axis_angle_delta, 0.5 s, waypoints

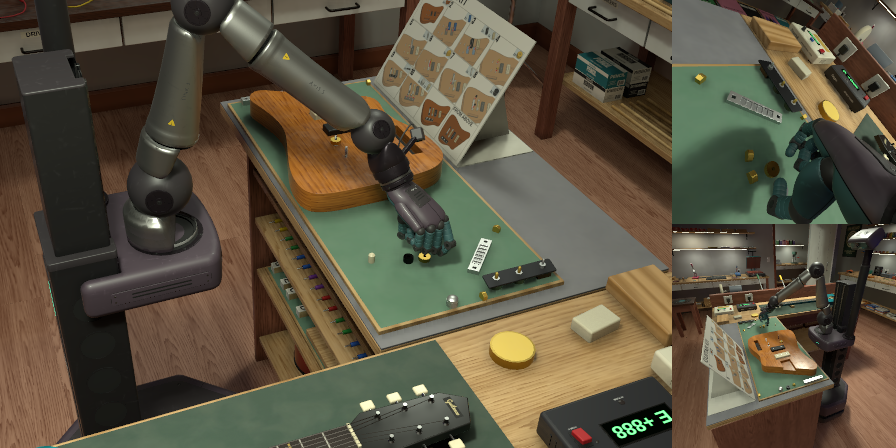R 466 -251 892, 0 0 -100, 48 -88 0, 17, tips 17 24 107, 17 70 108, 6 43 74, -10 40 66, -21 39 59. Base. Camera -184 -1321 1831, 33 74 -58, 92 -39 2

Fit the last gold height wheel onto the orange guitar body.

position: 0.3 0.0 -2.7; gripper: 1.7; thumb: 0.0 0.0 0.0; index: 0.0 0.0 0.0; middle: 0.0 0.0 0.0; ring: 0.0 0.0 0.0; little: 0.1 0.0 -0.1
base: 0.0 0.0 0.0
